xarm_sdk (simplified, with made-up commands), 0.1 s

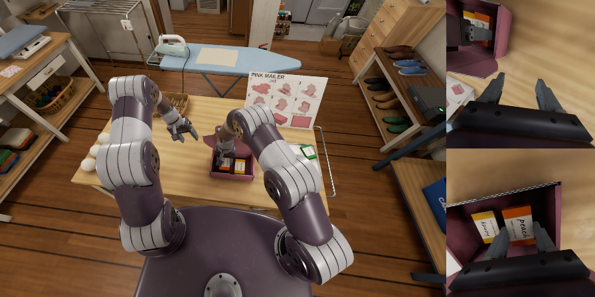R 440 58 60, 0 0 -100, -2 100 0, 51. L 491 241 153, 6 -29 -95, -11 95 -30, 65. Base. Camera 13 11 849, 53 7 -84, 13 -99 0
right.set_servo_cartesian([440.4, 57.5, 59.5, -179.9, -0.3, -178.8])
right.set_gripper_position(462)
left.set_servo_cartesian([491.4, 241.4, 152.6, -162.7, 1.3, -173.1])
left.set_gripper_position(587)
base.move(0.0, 0.0, 0.0)

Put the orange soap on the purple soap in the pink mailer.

right.set_servo_cartesian([440.3, 57.3, 50.7, -180.1, 0.0, -178.9])
right.set_gripper_position(410)
left.set_servo_cartesian([490.9, 241.6, 152.8, -162.7, 1.3, -173.1])
base.move(0.0, 0.2, 0.0)
